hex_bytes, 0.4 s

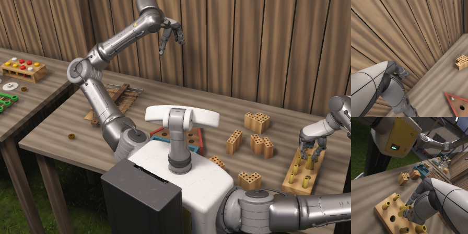R 425 1059 1163, 0 100 0, -99 0 14, 2, tips 16 37 134, 17 63 135, 7 48 71, -11 45 62. L -50 829 1582, 0 100 0, -62 0 -79, 104, tips 9 10 133, 25 -112 135, 6 -113 135, -11 -113 131. Base. Camera 1188, -3 60 80, 100 4 0

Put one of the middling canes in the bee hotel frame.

5D1BCC6A0800800800FFF80080080080080080080180E7EF8008077F47FA7FE803800800800000800800800800800800800800800800800800800800800
